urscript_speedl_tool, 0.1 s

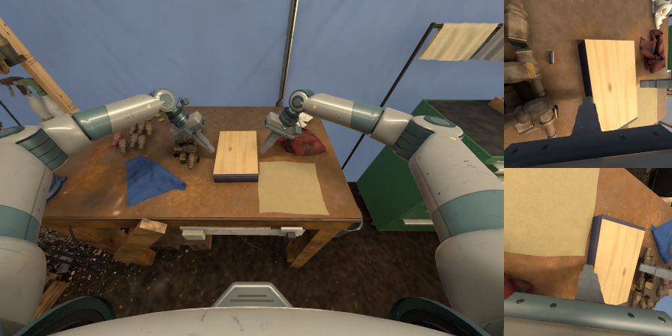R 48 534 547, -47 88 0, -88 -47 -1, 0. L -178 532 547, 47 88 0, 88 -47 1, 0. Base. Head 0 50. Camera 640, 0 77 64, 100 0 0

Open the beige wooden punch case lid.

speedl(in_tool([0.000, -0.004, 0.022, 0.00, 0.00, 0.00]), a=5) # right
rq_move(255) # right
speedl(in_tool([0.003, -0.005, 0.017, 0.00, 0.00, 0.00]), a=5) # left
rq_move(255) # left
set_base([0.000, 0.000, 0.00])
set_head([0.00, 0.00])
